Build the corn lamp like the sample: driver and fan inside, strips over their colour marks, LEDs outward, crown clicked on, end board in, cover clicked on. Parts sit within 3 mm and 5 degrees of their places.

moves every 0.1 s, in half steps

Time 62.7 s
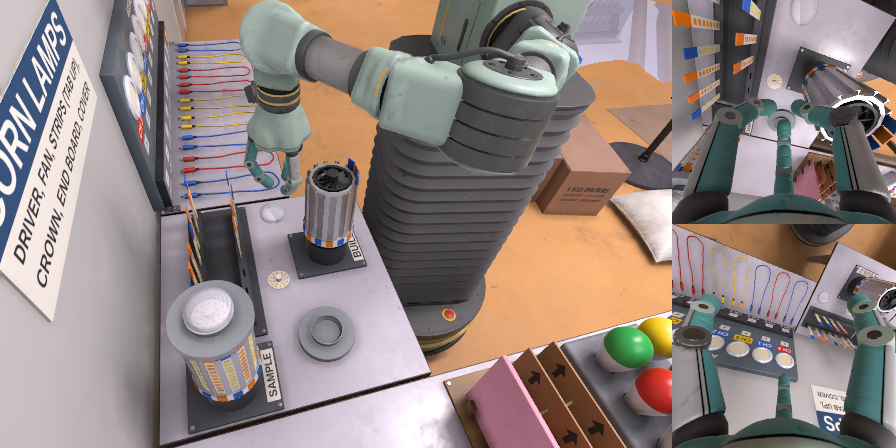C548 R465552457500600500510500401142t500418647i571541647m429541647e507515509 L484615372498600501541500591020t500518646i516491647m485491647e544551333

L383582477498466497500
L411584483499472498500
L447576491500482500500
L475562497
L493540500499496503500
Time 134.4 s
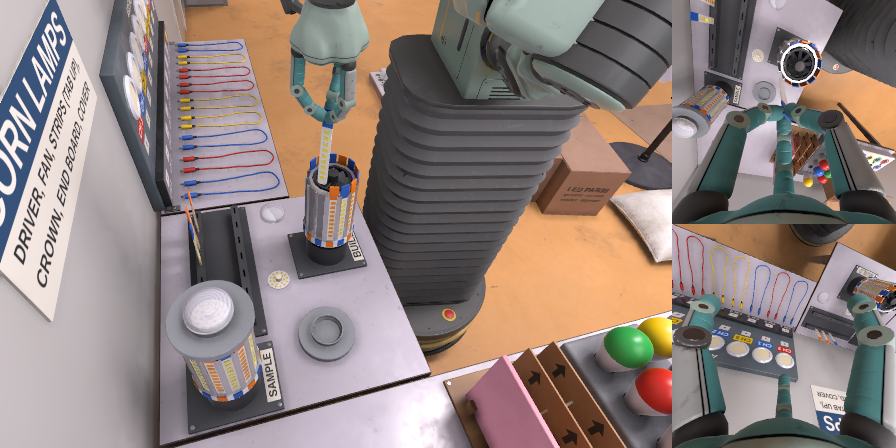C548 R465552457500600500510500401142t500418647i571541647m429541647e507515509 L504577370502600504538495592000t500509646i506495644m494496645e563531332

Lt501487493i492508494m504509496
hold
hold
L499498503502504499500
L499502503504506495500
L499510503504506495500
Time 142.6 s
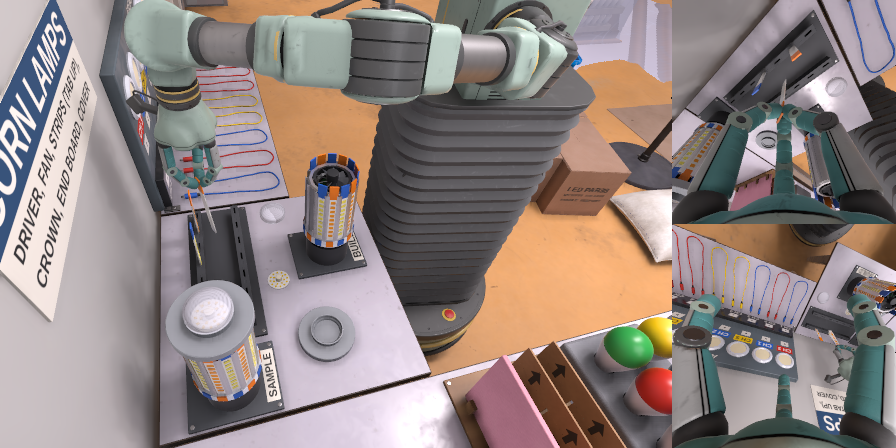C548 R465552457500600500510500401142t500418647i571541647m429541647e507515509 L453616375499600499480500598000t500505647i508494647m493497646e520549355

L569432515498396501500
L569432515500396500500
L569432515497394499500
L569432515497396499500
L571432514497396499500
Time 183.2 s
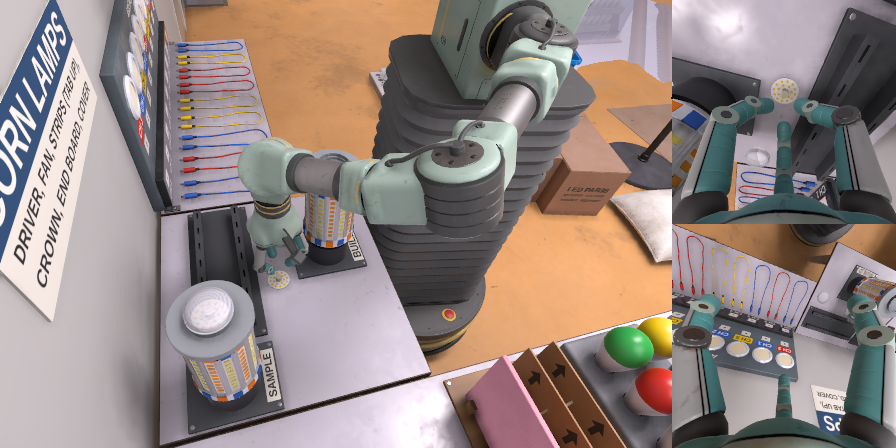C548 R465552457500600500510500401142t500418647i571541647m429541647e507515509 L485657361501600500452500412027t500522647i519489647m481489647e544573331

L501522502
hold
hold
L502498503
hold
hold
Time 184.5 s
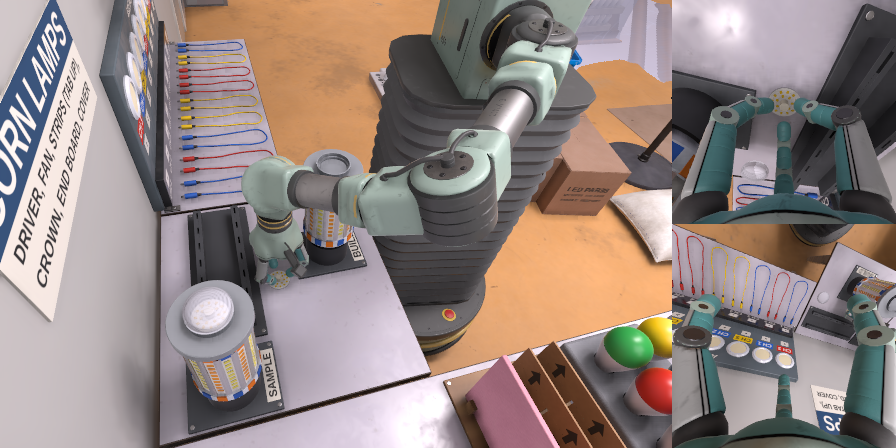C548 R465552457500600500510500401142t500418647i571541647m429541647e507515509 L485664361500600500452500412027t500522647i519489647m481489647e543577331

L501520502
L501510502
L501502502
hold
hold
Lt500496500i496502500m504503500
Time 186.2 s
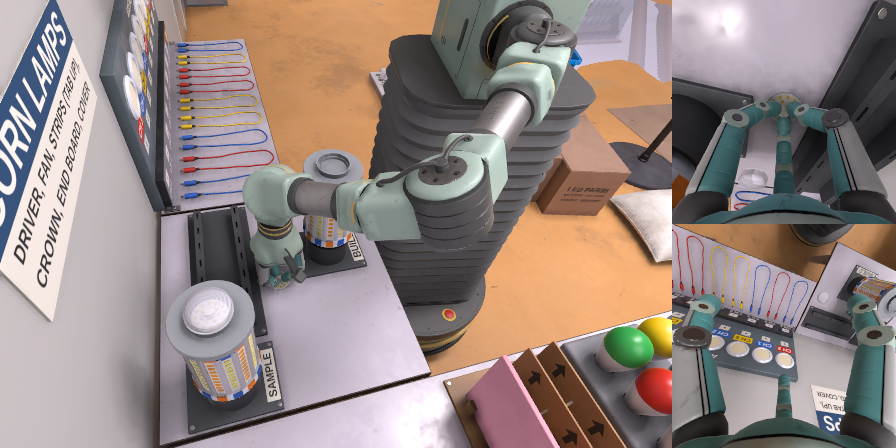C548 R465552457500600500510500401142t500418647i571541647m429541647e507515509 L485668361500600500452500412008t500512647i510494647m491495647e543579332

L502476503e494482502
L501450502e501472497
L501426502
L503390501
L502362503
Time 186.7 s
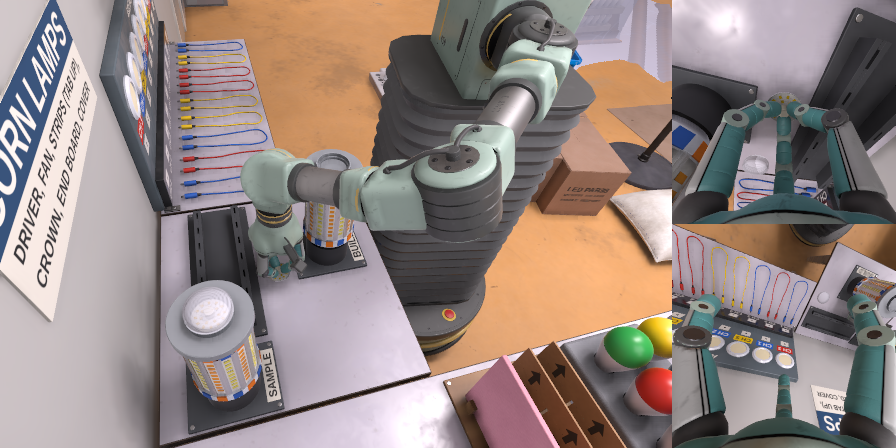C548 R465552457500600500510500401142t500418647i571541647m429541647e507515509 L485658361500600500452500412008t500512647i510494647m491494647e544573330

L502344503
L504334502
L506332506
L514334510e512420504
L532342527
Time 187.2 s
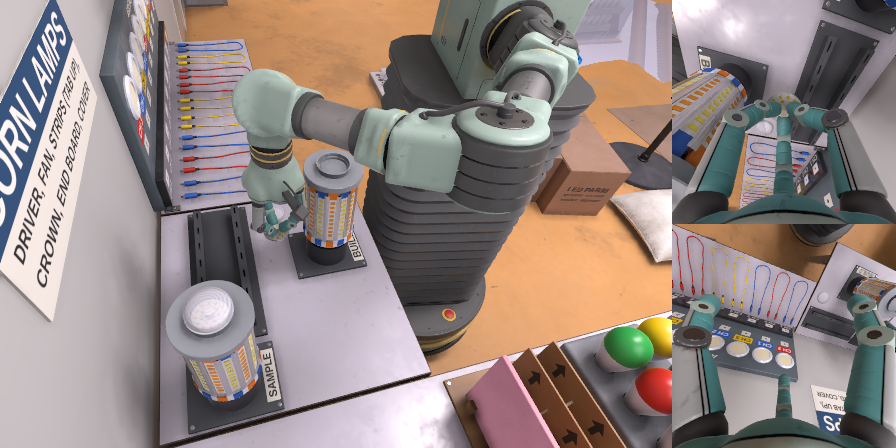C548 R465552457500600500510500401142t500418647i571541647m429541647e507515509 L486626361499600500452500412008t500512647i510494647m491494647e549559329

L551352543
L575376566
L591402580
L597436583
L591462577
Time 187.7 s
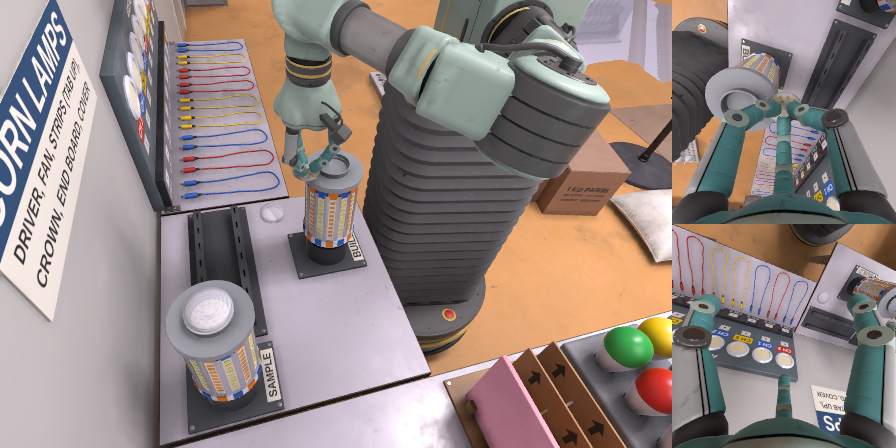C548 R465552457500600500510500401142t500418647i571541647m429541647e507515509 L499602373499600500452500412008t500512647i510494647m491494647e554547329

L568492559
L545514540
L523522521
L511518510
L505508504
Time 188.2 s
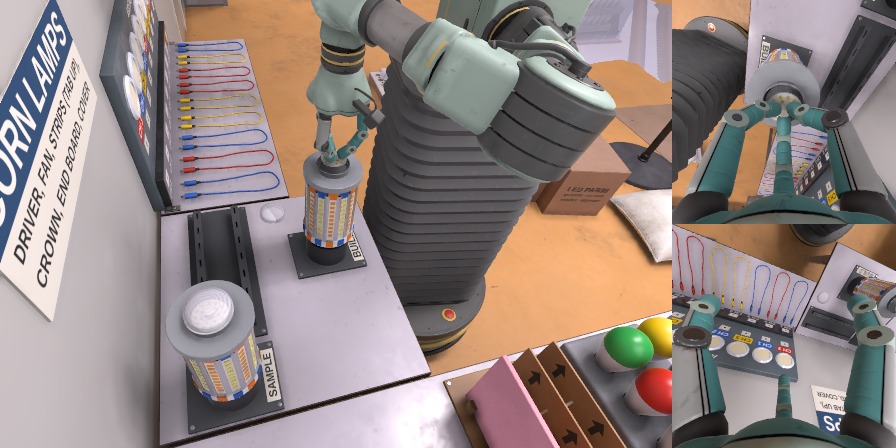C548 R465552457500600500510500401142t500418647i571541647m429541647e507515509 L509603381500600500452500412008t500512647i510494647m491494647e555548328

hold
L502500503m508506495
hold
hold
hold
L500498504
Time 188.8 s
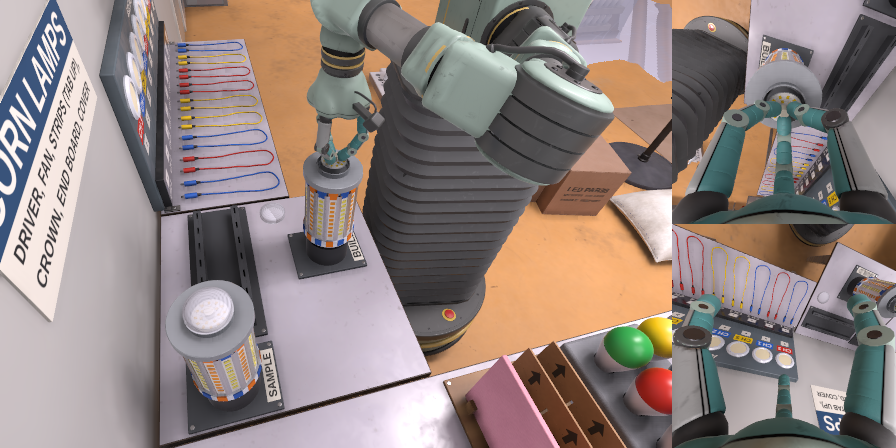C548 R465552457500600500510500401142t500418647i571541647m429541647e507515509 L509604381500600500452500412008t500512647i510494647m491495647e555549328

L502498506
L502502506
L500506504
L502514503
L502520503
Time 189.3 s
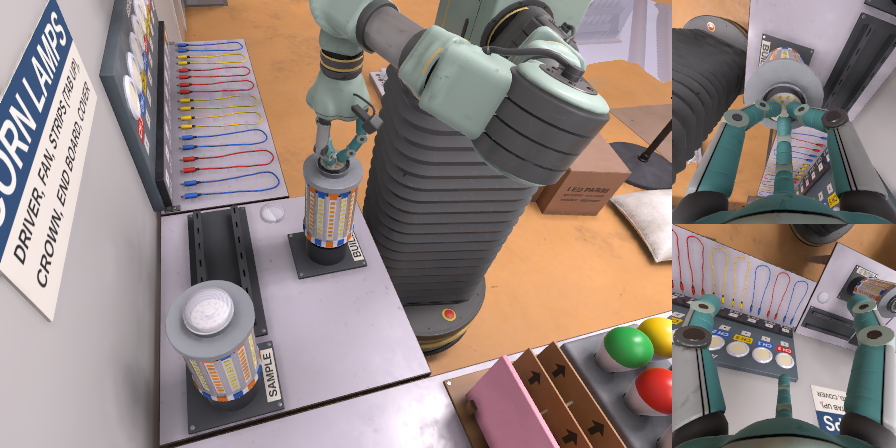C548 R465552457500600500510500401142t500418647i571541647m429541647e507515509 L508605382500600500452500412008t500512647i510494647m491495647e554549328

L504520502
L501514502
hold
hold
hold
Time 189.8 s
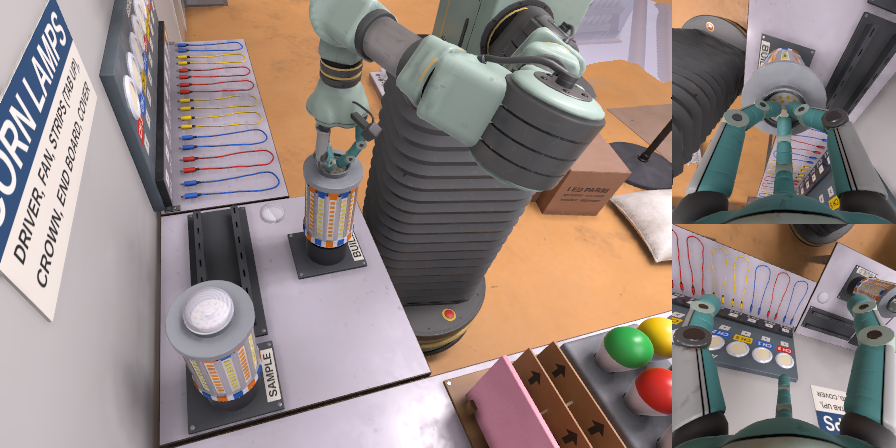C548 R465552457500600500510500401142t500418647i571541647m429541647e507515509 L508608381500600500452500412008t500512647i510494647m491495647e554551328

hold
Lt500497498i496503498m504503498
L504500502t500501500i499500500m501500500
Lt500502500i501499500m499499500
L504498502t500503500i502498500m497498500
L501492502t500503500i504498500m496498500
L501482502t500506500i507496500m492495500
L501468502
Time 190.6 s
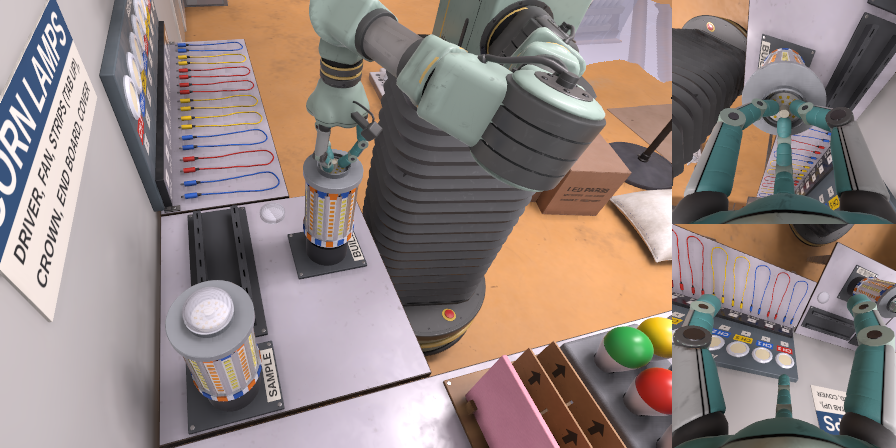C548 R465552457500600500510500401142t500418647i571541647m429541647e507515509 L509607381500600500452500412017t500517647i514492647m487493647e554551328

L502460503t500503500i503498500m496497500
L502460503
L502468503
L502478503
hold
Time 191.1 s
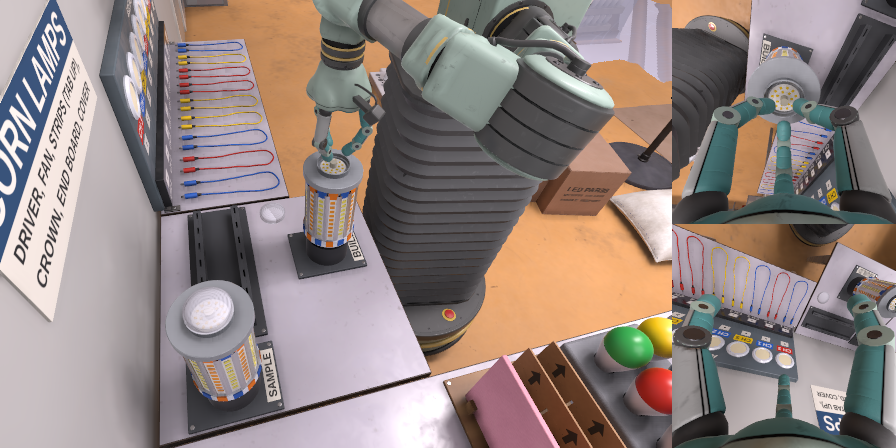C548 R465552457500600500510500401142t500418647i571541647m429541647e507515509 L508601382500600500452500412025t500520647i517490647m483490647e554548328

hold
hold
L499490506t500504500i503498500m497498500
L492486510500502500500t500512500i511494500m489494500e488486510
L471488525500504500500t500520500i518490500m482490500
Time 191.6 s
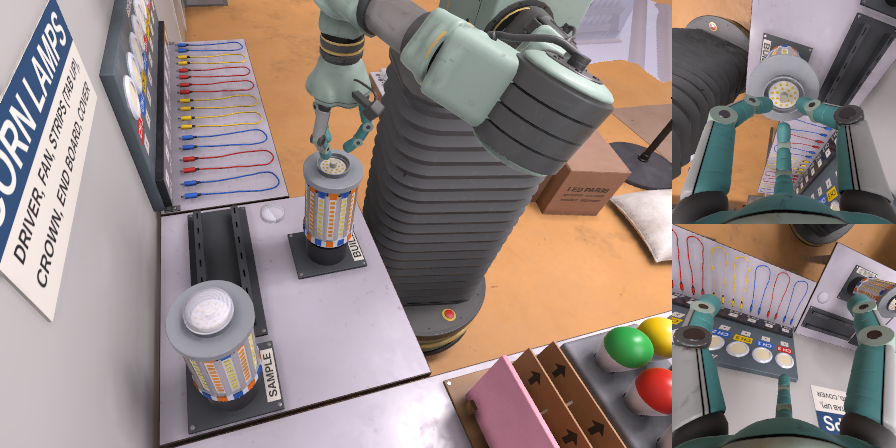C548 R465552457500600500510500401142t500418647i571541647m429541647e507515509 L508599382500600500452500412037t500527647i523487647m477487647e554547329

L446498541499506498500t500523500i521488500m479488500
L419522563499508498500
L400546578499508498500
L395578581499510498500
L403602575498510501500
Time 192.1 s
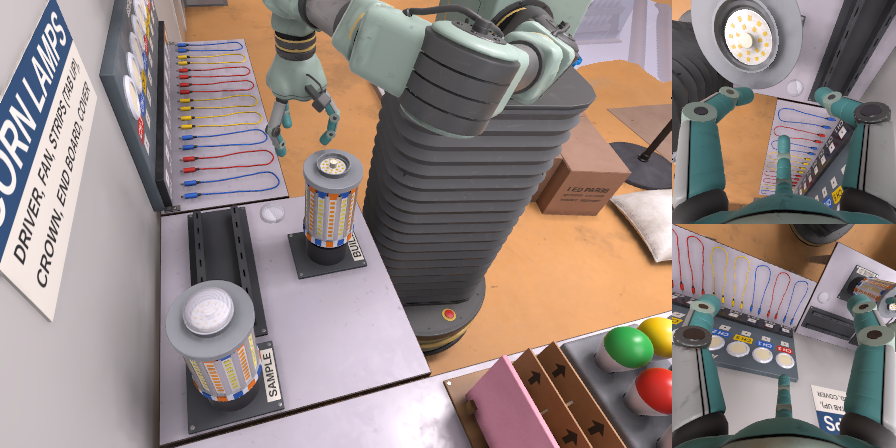C548 R464552457500600500510500401142t500418647i571541647m429541647e507515509 L490607395502600500447501415078t500547647i541477647m459477647e537546340

L419624563498510501500
L437640550498510501500
L453650537500512500500
L466656529500512500500
L478648518500510500500
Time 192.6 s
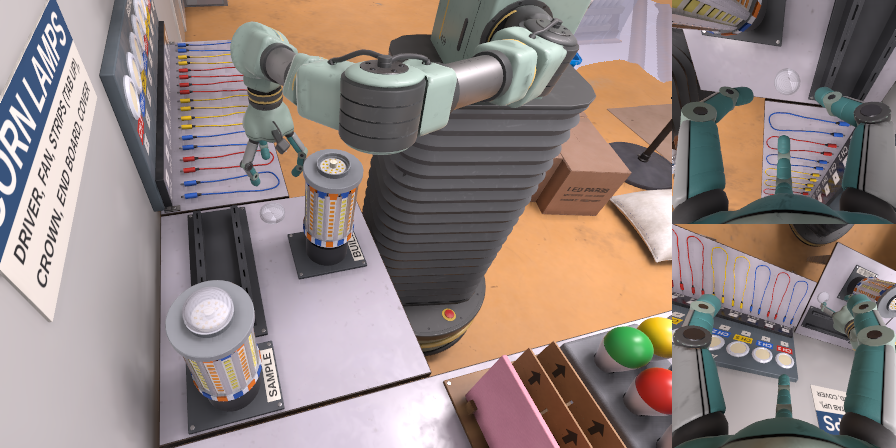C548 R465552457500600500510500401142t500418647i571541647m429541647e507515509 L478637404503600499440501420078t500547647i541477647m459476647e521561350

L489632512498508501500e472578527
L495604508498506501500e484562520
L500578504e490546514
L501548502
L501528502
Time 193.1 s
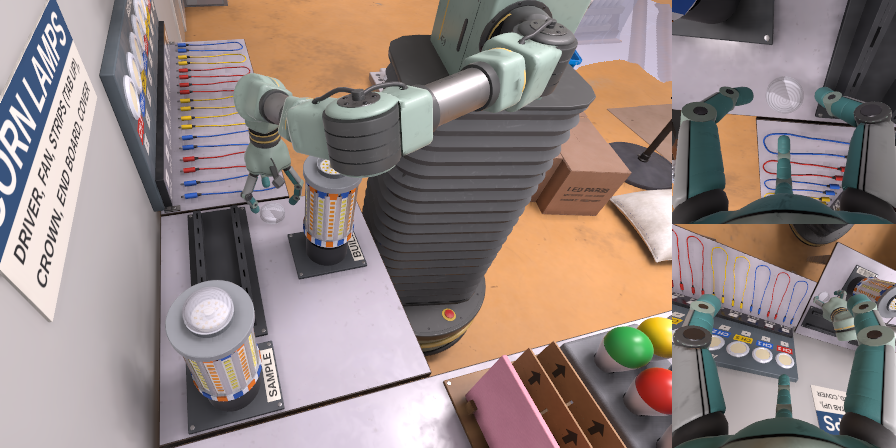C548 R465552457500600500510500401142t500418647i571541647m429541647e507515509 L477656405503600498438500422078t500547647i541477647m459476647e518574354

hold
L501504502
hold
L504498502
hold
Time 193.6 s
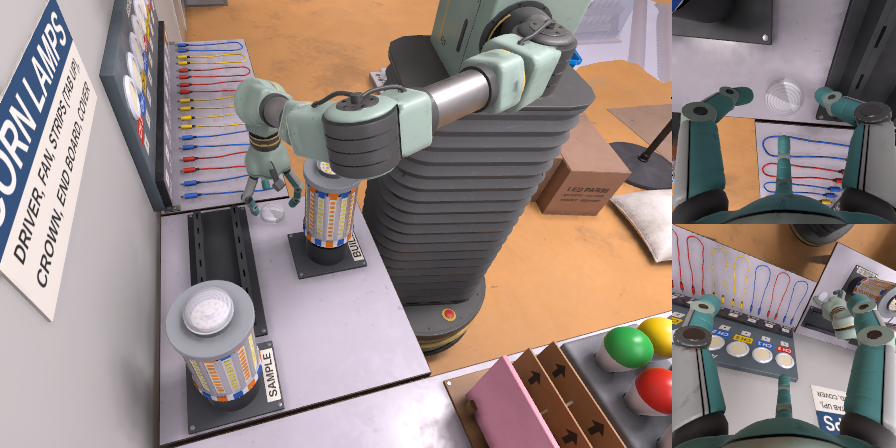C548 R465552457500600500510500401142t500418647i571541647m429541647e507515509 L477657405503600498438500422078t500547647i541477647m459476647e517575354

hold
hold
L501502502
L501510502
L504528502501500502500
L504542502
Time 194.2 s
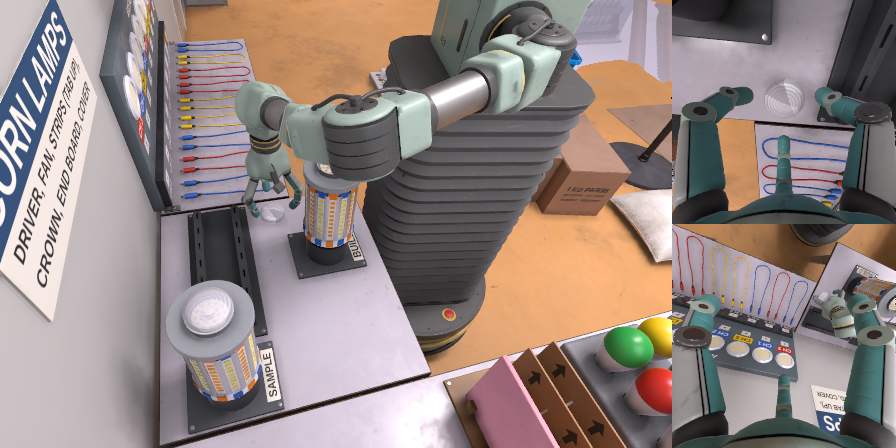C548 R465552457500600500510500401142t500418647i571541647m429541647e507515509 L477660405502600498438500422078t500547647i541477647m459476647e517576354

L503548501502500503500
L503544501
L503530501
L503518501
hold
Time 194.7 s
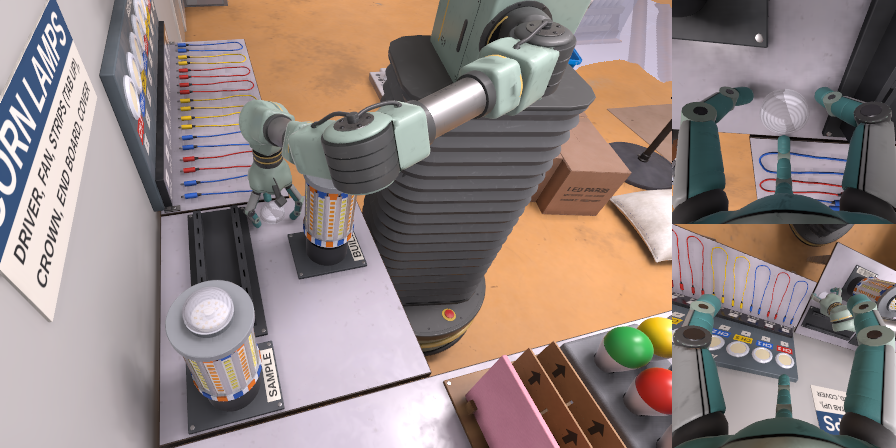C548 R465552457500600500510500401142t500418647i571541647m429541647e507515509 L477667405501600499438500422078t500547647i541477647m459476647e518582355

L502500503
hold
hold
Lt500491500i493504500m507504500
Lt500488500i489506500m510506500
Lt500488500m510506500
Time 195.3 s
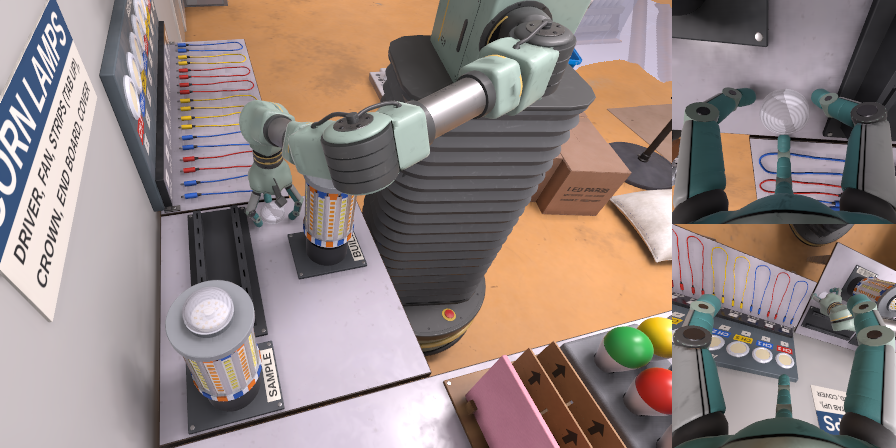C548 R465552457500600500510500401142t500418647i571541647m429541647e507515509 L477668405501600499438500422067t500541647i536479647m464479647e518582355

Lt500488500i489506500m511506500
Lt500496499i496502499m505503499
Lt500490497i487507496m513507496
Lt500482493i477513490m523513490
Lt500478491i472516487m527516487
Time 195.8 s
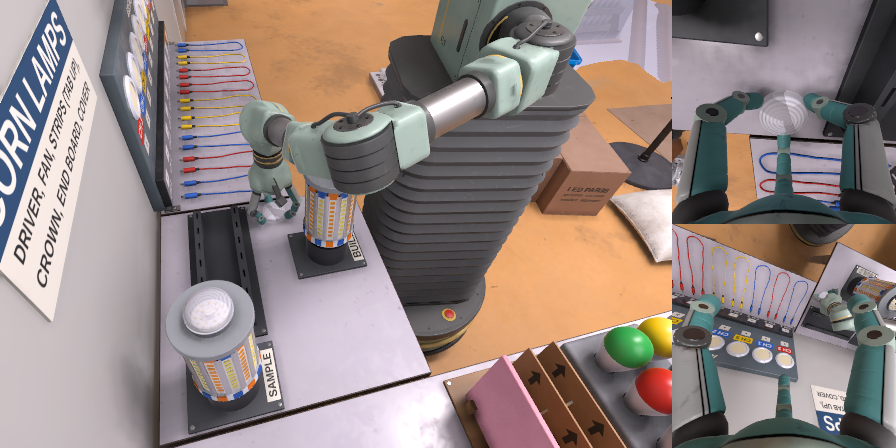C548 R465552457500600500510500401142t500418647i571541647m429541647e507515509 L477668405501600499438500422052t500533646i529483646m470483647e518582355

L503492501i473515487
L503484501i474515488
L503464501
L501438502
L503404501
